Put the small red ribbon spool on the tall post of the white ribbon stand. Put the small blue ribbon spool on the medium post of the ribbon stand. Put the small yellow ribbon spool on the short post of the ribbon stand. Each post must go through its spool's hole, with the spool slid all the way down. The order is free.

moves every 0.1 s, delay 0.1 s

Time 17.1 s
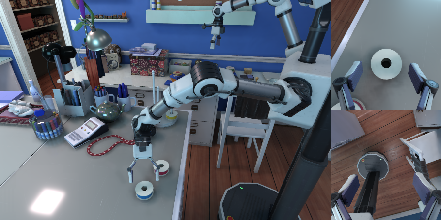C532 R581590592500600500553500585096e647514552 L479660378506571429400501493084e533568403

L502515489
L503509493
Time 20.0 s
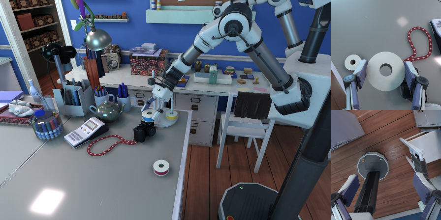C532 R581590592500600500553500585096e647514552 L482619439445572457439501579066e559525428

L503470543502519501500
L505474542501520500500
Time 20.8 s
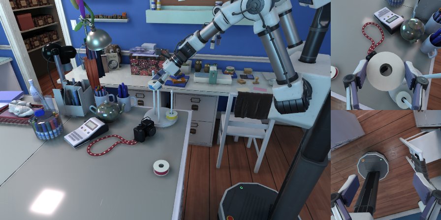C532 R581590592500600500553500585096e646514552 L488600476430571494491500600066e581514446

L506504521501506500500
L503504511
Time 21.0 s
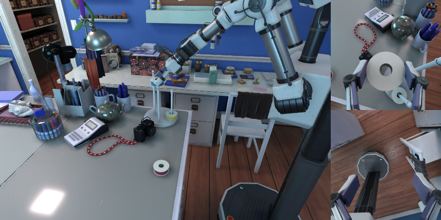C532 R582590592500600500553500585096e646514552 L489600482429570497497501600066e583515450

hold
hold
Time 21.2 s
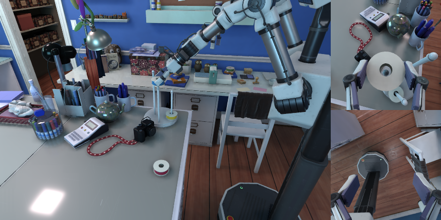C532 R581590593500600500553500585096e647514552 L490601484429571499499500600066e583515451

hold
L501502498
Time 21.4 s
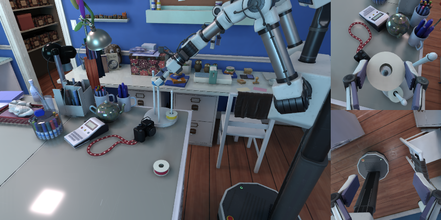C532 R581590592500600500553500585096e647514552 L490601483429571499499500600066e583515451

L501506499
L500509499
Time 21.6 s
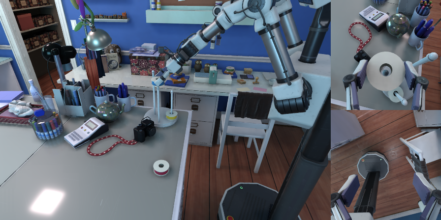C532 R581590592500600500553500585096e647514552 L490601483429571499499500600066e582515451

L500509499
L501510499
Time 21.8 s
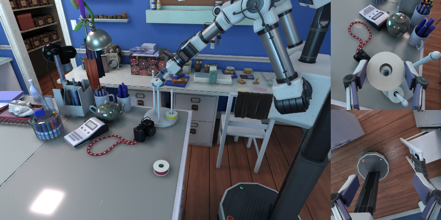C532 R581590592500600500553500585096e647514552 L489604483429571499499500600066e581516451

L502511499
L502512499
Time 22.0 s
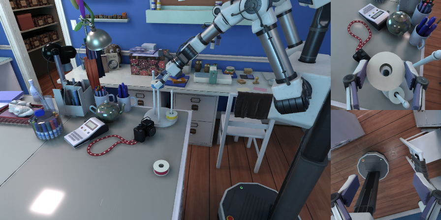C532 R581590592500600500553500585096e647514552 L489605483430571499499500600066e580516452

L501514499
L501517499
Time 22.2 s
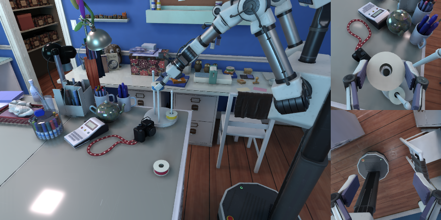C532 R581590592500600500553500585096e647514552 L489609483429571499499500600066e578518453

L501519499
L501524499
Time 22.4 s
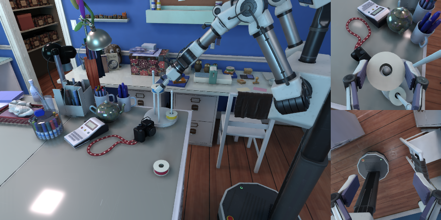C532 R581590592500600500553500585096e647514552 L489613483429571499499500600066e576519454

L501529499
L502533499
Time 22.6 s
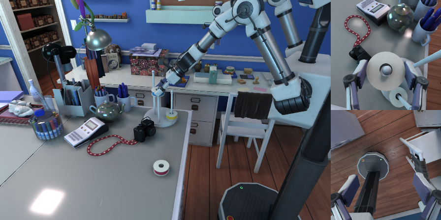C532 R581590592500600500553500585096e647514552 L489617483430571499499500600066e575521455

L502535499
L501535500
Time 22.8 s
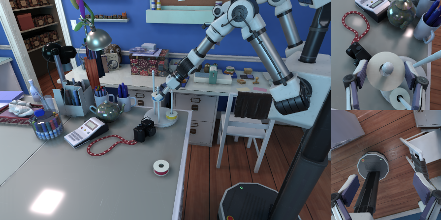C532 R581590592500600500553500585096e647514552 L489626483430571499499500600066e569526459

L501535500
L502535499
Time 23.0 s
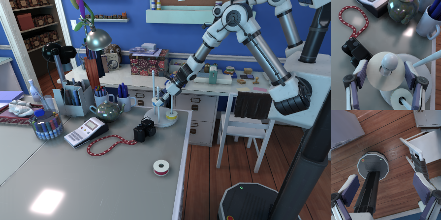C532 R581590592500600500553500585096e647514552 L489633483430571499499500600066e566531461

L502536499
L501536499
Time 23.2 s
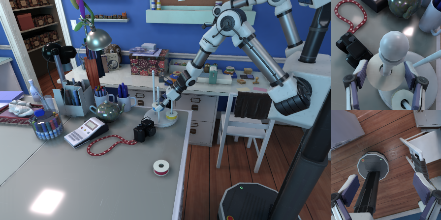C532 R581590592500600500553500585096e647514552 L489641483430571499499500600066e562536464

L501535499
L502531499
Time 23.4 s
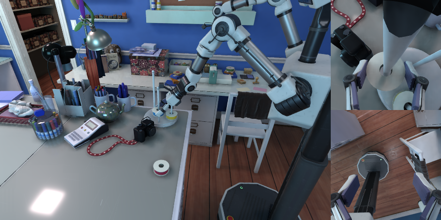C532 R581590592500600500553500585096e647514552 L489649483430571499499500600066e558541466

L502525499
L501516499
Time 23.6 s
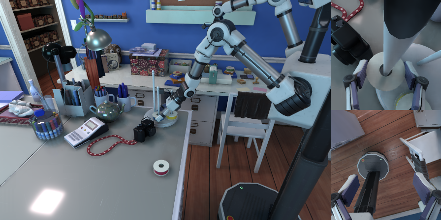C532 R581590592500600500553500585096e647514552 L489654483430571499499500600066e557544467

L501509499500501500510
L502504499500501500508
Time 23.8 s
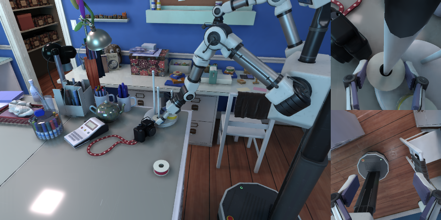C532 R581590592500600500553500585096e647514552 L489658483429571499499500600066e555547468

hold
hold
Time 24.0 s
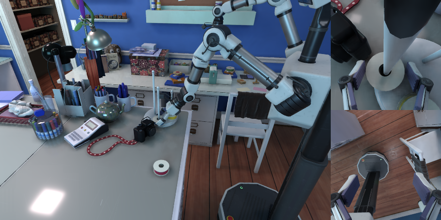C532 R581590592500600500553500585096e647514552 L489660483430571500499500600075e554548468

hold
hold
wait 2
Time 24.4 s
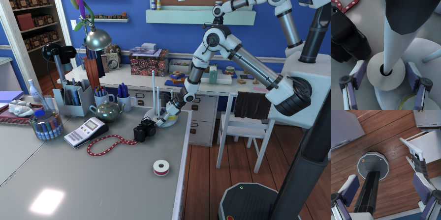C532 R581590592500600500553500585096e647514552 L489659483430571500499500600074e554548468

L501499500
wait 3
L508494497
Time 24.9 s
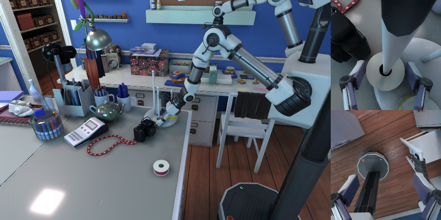C532 R581590592500600500553500585096e647514552 L489659483430571500499500600074e554548468

L517488493499499500500
L522481484500497499500
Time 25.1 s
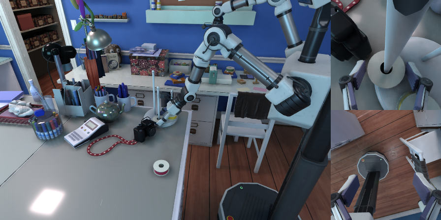C532 R581590592500600500553500585096e647514552 L491658483430571500499500600074e555547468

L524478474500494498500
L523478464502490497500
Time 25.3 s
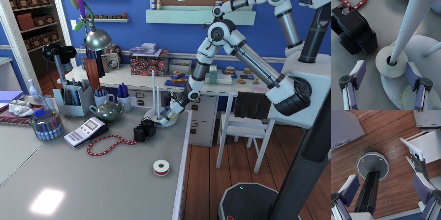C532 R581590593500600500553500585096e647514552 L496654479430572498497500600074e558542467

L520480457503487497500
L517486454503485496500
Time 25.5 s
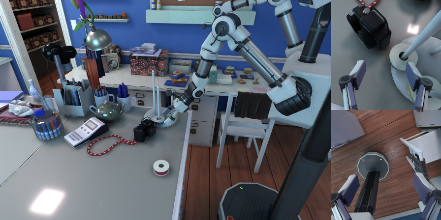C532 R582590593500600500553500585096e647514552 L502648469432573493487498599074e560534458

L515492455503483496500
L512499457502482496500
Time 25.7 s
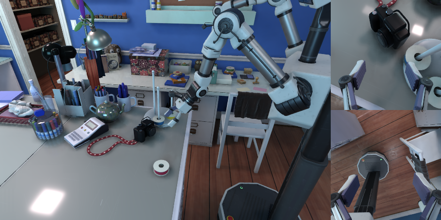C532 R581590592500600500553500585096e647514552 L505646459436576487475496597074e559530450

L508504460500482498500
L502508463498482500500
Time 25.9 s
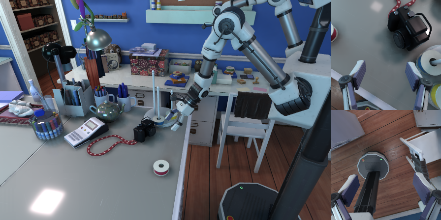C532 R581590592500600500553500585096e647514552 L506647453439577482466495594074e558530446

L498509465497481501500
L494508467496482502500
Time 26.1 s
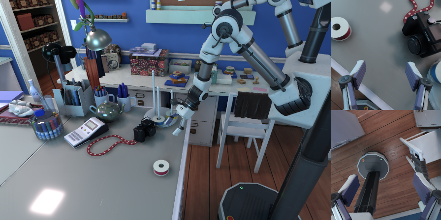C532 R581590592500600500553500585096e647514552 L505649444442576471451496587074e553533439

L491506468495482504500
L490503469495482504500
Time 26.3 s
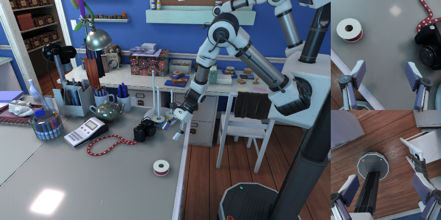C532 R581590592500600500553500585096e647514552 L504650439444575464444498583074e551534437

L490499469496482503510
L491497469497482503500
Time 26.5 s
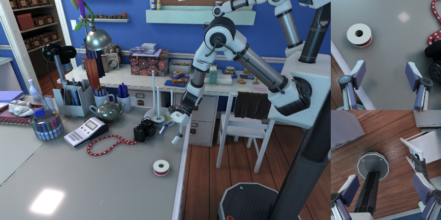C532 R581590592500600500553500585096e647514552 L501651431449572453431498573080e547538433

L493496468497481502500
L495497468498482501500
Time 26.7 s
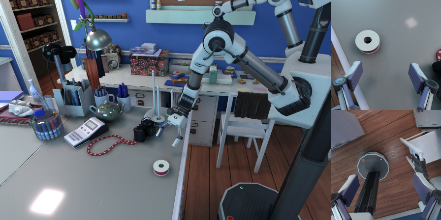C532 R581590592500600500553500585096e647514552 L499650424454570445422498563084e545540428

L496499469499482500500
L498503470500483499500
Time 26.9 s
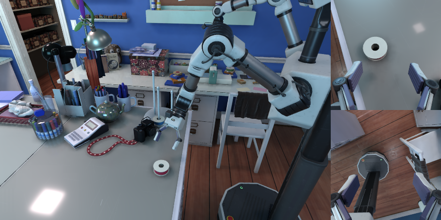C532 R581590592500600500553500585096e647514552 L498650419460570441417499555084e544541425

L499507473500486499500
L499510480500491499500
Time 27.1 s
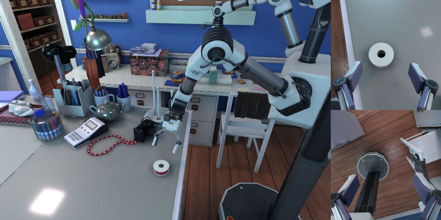C532 R581590592500600500553500585096e647514552 L497651413468571437411499545084e543543419

L500511487500494500500
L501507494
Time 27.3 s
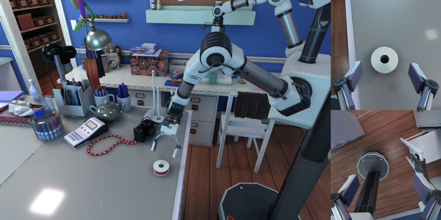C532 R581590592500600500553500585096e647514552 L497654409472571435408500539084e540547415

hold
hold
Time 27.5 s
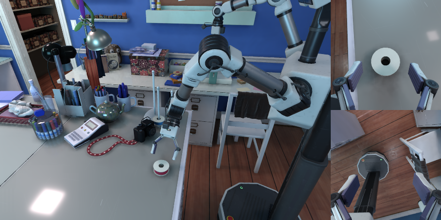C532 R581590592500600500553500585096e647514552 L497655408473571435408500538084e540548415

hold
hold
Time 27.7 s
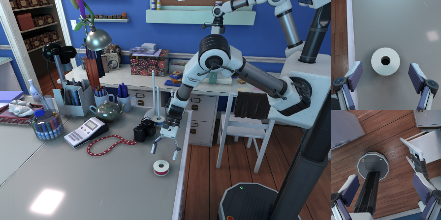C532 R581590592500600500553500585096e647514552 L497655409472571435408500539084e540548415

hold
L499506496
L498513491
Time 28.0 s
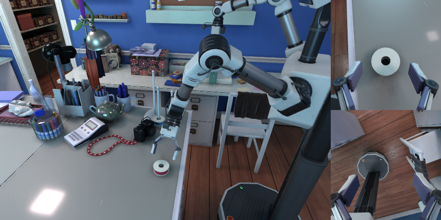C532 R581590592500600500553500585096e647514552 L497655408472571435408500539084e539549415

L497518488
L496519488
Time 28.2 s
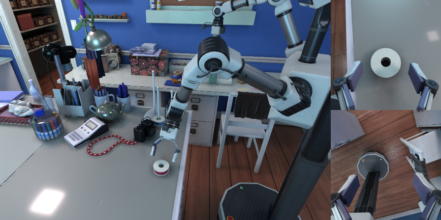C532 R581590592500600500553500585096e647514552 L496659406473571435408500539084e538552413

L497515491
L499509494
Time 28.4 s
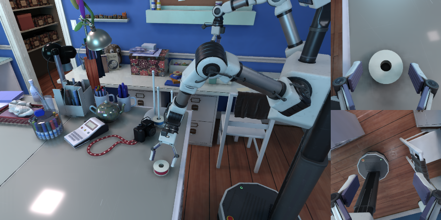C532 R581590592500600500553500585096e647514552 L495662404473571435408500538084e537554413

L501503497
hold
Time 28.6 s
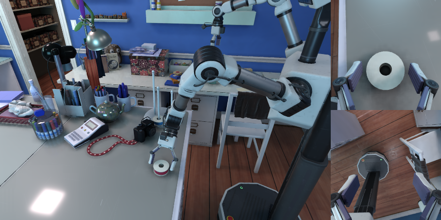C532 R581590592500600500553500585096e647514552 L494665402473571435408500538084e536556412

hold
L502499500500500500473
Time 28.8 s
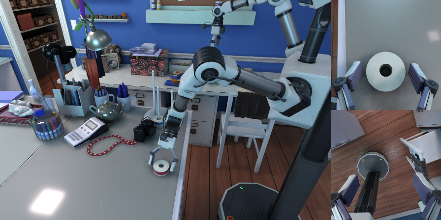C532 R581590592500600500553500585096e647514552 L494665402472571435408500539084e536556411

hold
L501499500
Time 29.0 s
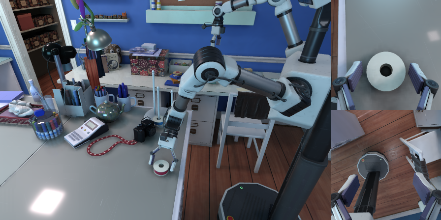C532 R581590592500600500553500585096e647514552 L494665402473571435408500539074e536557411

hold
L501497501
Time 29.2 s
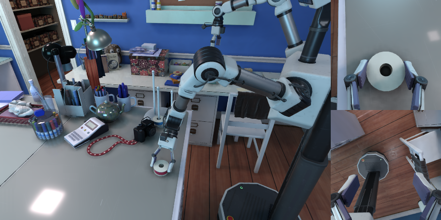C532 R581590592500600500553500585096e647514552 L494665402473571435408500539064e536557411

L501489502500500500492
L500478505
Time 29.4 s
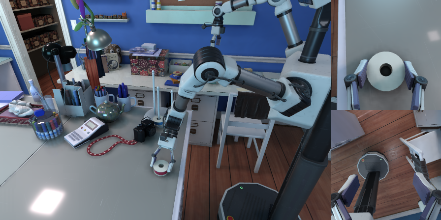C532 R581590592500600500553500585096e647514552 L494665402473571435408500539064e536556412

L498468513499501500500
L496463523499502500500
